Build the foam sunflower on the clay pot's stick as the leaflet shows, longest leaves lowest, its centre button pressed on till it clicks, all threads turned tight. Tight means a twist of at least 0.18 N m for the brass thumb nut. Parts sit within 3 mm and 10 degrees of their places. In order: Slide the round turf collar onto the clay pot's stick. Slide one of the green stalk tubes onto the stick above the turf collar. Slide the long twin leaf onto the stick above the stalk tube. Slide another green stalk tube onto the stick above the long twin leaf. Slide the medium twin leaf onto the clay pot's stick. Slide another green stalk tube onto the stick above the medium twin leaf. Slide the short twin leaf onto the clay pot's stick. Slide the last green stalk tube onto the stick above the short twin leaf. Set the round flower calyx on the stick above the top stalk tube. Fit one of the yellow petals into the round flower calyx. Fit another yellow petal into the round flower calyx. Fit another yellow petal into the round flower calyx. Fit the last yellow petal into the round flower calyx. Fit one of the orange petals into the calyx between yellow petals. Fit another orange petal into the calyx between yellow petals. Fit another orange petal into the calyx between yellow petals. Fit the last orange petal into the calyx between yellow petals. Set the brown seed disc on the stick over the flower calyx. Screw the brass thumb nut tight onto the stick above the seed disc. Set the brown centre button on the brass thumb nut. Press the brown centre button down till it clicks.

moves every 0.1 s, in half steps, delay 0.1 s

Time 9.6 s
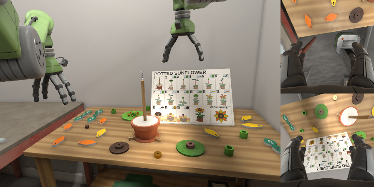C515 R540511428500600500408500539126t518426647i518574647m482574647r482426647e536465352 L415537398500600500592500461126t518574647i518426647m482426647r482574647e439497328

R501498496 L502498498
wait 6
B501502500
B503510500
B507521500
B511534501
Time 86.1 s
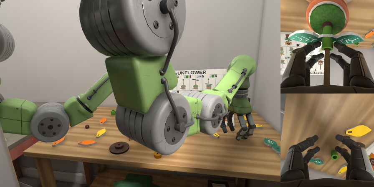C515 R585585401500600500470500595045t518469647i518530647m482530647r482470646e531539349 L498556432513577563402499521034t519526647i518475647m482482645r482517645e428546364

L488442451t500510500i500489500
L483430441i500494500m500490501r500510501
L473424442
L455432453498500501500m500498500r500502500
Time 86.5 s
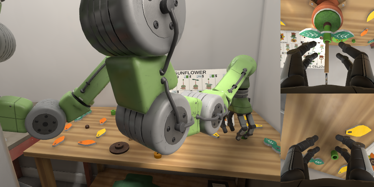C515 R585585401500600500470500595045t518469647i518530647m482530647r482470646e531539349 L495544422514576563402500521058t519537647i518463647m482464647r482536647e428542361

L426458484496502502500
L399484517492502502500
L392506542492500502500
L400516556492500502500
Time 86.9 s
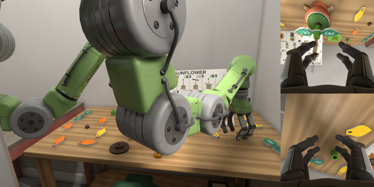C515 R585585401500600500470500595045t518469647i518530647m482530647r482470646e531539349 L480537420515578560403500523058t519537647i518463647m482463647r482537647e420539359

L416526566495500503500
L430530571495500503500
L437534576496500502500
L437536581496502502500
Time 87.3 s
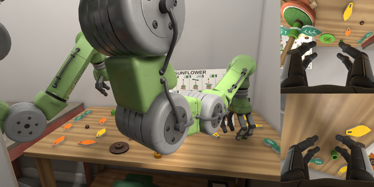C515 R585585401500600500470500595045t518469647i518530647m482530647r482470646e531539349 L463542434514581557403500524058t519537647i518463647m482463647r482537647e412543359

L434538584496502502500
L434540589496500502500
L431542592496500502500
L429542593496500502500
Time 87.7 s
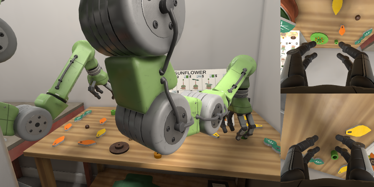C515 R585585401500600500470500595045t518469647i518530647m482530647r482470646e531539349 L451551452514583553403500525058t519537647i518463647m482463647r482537647e411545364

L428542596496502502500
L428542596
L430542595498500501500
L429542593496500502500
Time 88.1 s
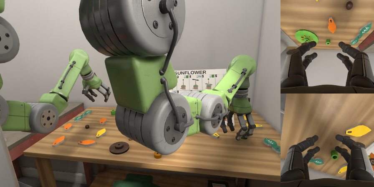C515 R585585401500600500470500595045t518469647i518530647m482530647r482470646e531539349 L436560472514585550403501526058t519537647i518463647m482463647r482537647e411546375

L434540589496500502500
L436538585497500504500
L441534577499500503500
L447530570498502501500
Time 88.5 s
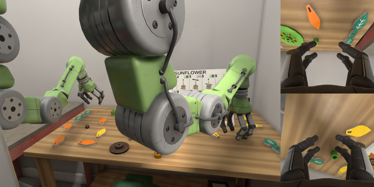C515 R585585401500600500470500595045t518469647i518530647m482530647r482470646e531539349 L423568490513587547404500527058t519537647i518463647m482463647r482537647e408545388

L451528565
L455526563499500503500
L455528563499500503500
L453526564498500501500
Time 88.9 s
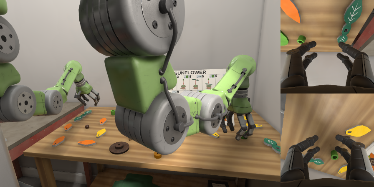C515 R585585401500600500470500595045t518469647i518530647m482530647r482470646e531539349 L413575503513589545404500528058t519537647i518463647m482463647r482537647e405542400

L453528564498500501500
L456526561498500501500
L462522551499500503500
L470514539
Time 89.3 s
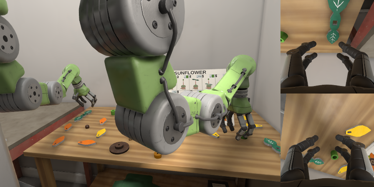C515 R585585401500600500470500595045t518469647i518530647m482530647r482470646e531539349 L404581516513590542404501528058t519537647i518463647m482463647r482537647e401536412

L485506520501500502500
L496500506
hold
hold
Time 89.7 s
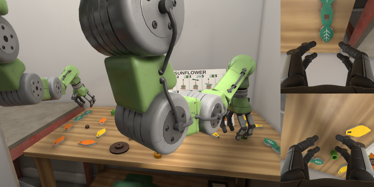C515 R585585401500600500470500595045t518469647i518530647m482530647r482470646e531539349 L400582521513590542404500528058t519537647i518463647m482463647r482537647e399532417

hold
hold
L504500498
hold
L502498499
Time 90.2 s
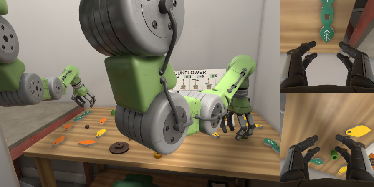C515 R585585401500600500470500595045t518469647i518530647m482530647r482470646e531539349 L401583521512590542404500528058t519537647i518463647m482463647r482537647e399532417

hold
hold
L501512497
L501526497
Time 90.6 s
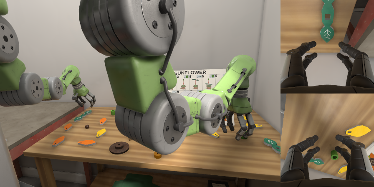C515 R585585401500600500470500595045t518469647i518530647m482530647r482470646e531539349 L401583521512590542404500528058t519537647i518463647m482463647r482537647e399532417

L501538497
L501538497
L500536496
L501528497
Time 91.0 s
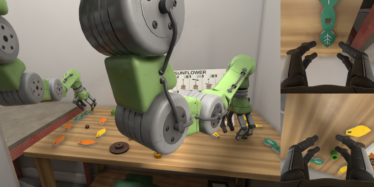C515 R585585401500600500470500595045t518469647i518530647m482530647r482470646e531539349 L401590521512590542404500528058t519537647i518463647m482463647r482537647e399534417

L499516498
hold
hold
hold
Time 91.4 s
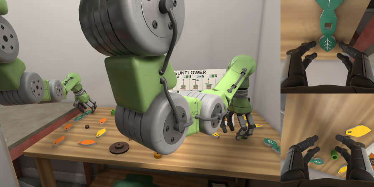C515 R585585401500600500470500595045t518469647i518530647m482530647r482470646e531539349 L401593521513590542404500528059t519537647i518463647m482463647r482537647e399535417

Lt500494500i500506500m500506500r500494500
Lt500488500i500511500m500511500r500489500
Lt500497499i500505499m500504499r500496499
Lt500493498i500511498m500510498r500490498
Lt500490497i500516496m500514496r500485496
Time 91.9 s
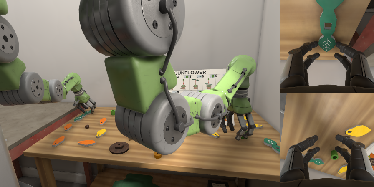C515 R585585401500600500470500595045t518469647i518530647m482530647r482470646e531539349 L401593521513590542404500528046t519530646i518468646m482470646r482530646e399535417

Lm500514497
L501490497
L501470497t500490498i500514497
L510450489t500491499i500512499m500500501r500500501
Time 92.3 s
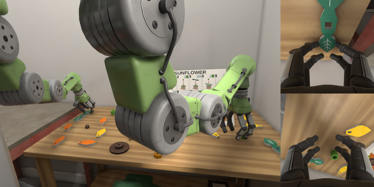C515 R585585401500600500470500595045t518469647i518530647m482530647r482470646e531539349 L401593520512590542404500528041t518528646i518472646m482484643r482515643e399535417

L527440474t500494499i500508499m500495502r500505502
L547452454t500495499i500507499m500494502r500506502
L559470443t500494499i500509498m500497501r500503501
L571486435i500511498m500501500r500499500
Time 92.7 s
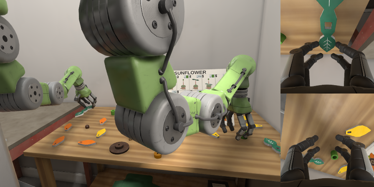C515 R585584401500600500470500595045t518469647i518530647m482530647r482470646e531539349 L408583514512590543404500528041t518528646i518471647m482480645r482519645e402536412

L576492431t500492498i500512497m500503499r500497499
L578492427t500491498i500514497m500504499r500496499
L579494425t500490497i500515496m500505498r500496498
L583496423
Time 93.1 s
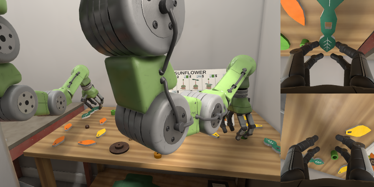C515 R585585401500600500470500595045t518469647i518530647m482530647r482470646e531539349 L423581500512590543404499528041t518528647i518471646m482483644r482517644e408542400

L586498420m500502499
L588500419r500499500
L586502420
L586506420
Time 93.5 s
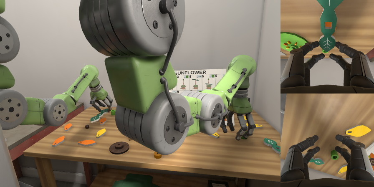C515 R585585401500600500470500595045t518469647i518530647m482530647r482470646e531539349 L441581484512590543404499528040t518528646i518472646m482485643r482515643e413547388

L586506420
L583506423
L577508428
L558514446
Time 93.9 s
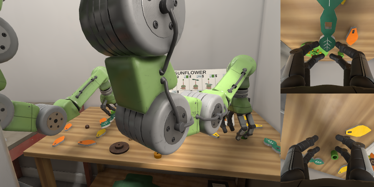C515 R585585401500600500470500595045t518469647i518530647m482530647r482470646e531539349 L458582469512590543404499528040t518528646i518472646m482485643r482514643e416549377

L535524466t500491498i500513497m500498501r500502501
L513524485t500492498i500511497m500497501r500503501
Lt500495499i500507498m500493502r500507502
Lt500496499i500506499
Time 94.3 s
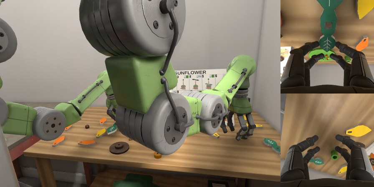C515 R585585401500600500470500595045t518469647i518530647m482530647r482470646e531539349 L465586462512590542404500528041t518528646i518471646m482484644r482516644e417551373

L499498498
L499498498
Li500508498
hold
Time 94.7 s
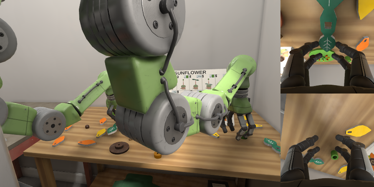C515 R585585401500600500470500595045t518469647i518530647m482530647r482470646e531539349 L465586462512590542404500528042t518528646i518471647m482479645r482521645e417551373

L496498500
hold
hold
hold
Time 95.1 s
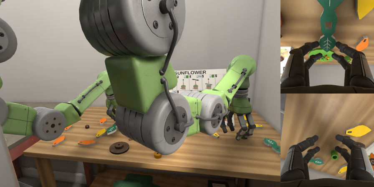C515 R585585401500600500470500595045t518469647i518530647m482530647r482470646e531539349 L465586462512590542404500528042t518529646i518471646m482479645r482521645e417551373

L498512501
L499524503498498501500
L498528501
L500524500498498501500
L499520498
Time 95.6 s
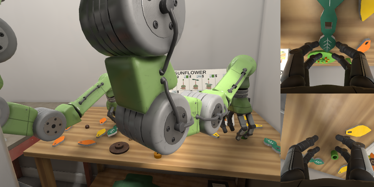C515 R585585401500600500470500595045t518469647i518530647m482530647r482470646e531539349 L465590463512590542404500527042t518529647i518471646m482479645r482521645e417551373

L497512499
L497506499
hold
hold
